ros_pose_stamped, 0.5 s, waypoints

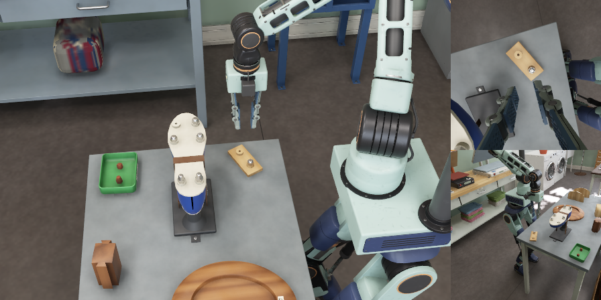R 298 -239 190, 0 -1 -100, -100 1 0, 28. Base. Camera 447 863 1267, -6 -68 -73, -99 10 -2
pose: {position: {x: 0.2984, y: -0.2386, z: 0.1898}, orientation: {x: 0.702, y: -0.712, z: 0.005, w: 0.001}}
gripper: {position: 0.0282}
base: {forward: 0.0000, left: 0.0000, turn_left: 0.000}

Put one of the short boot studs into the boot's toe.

pose: {position: {x: 0.2833, y: -0.2368, z: 0.0927}, orientation: {x: 0.683, y: -0.730, z: 0.002, w: 0.001}}
base: {forward: -0.0001, left: 0.0000, turn_left: 0.000}
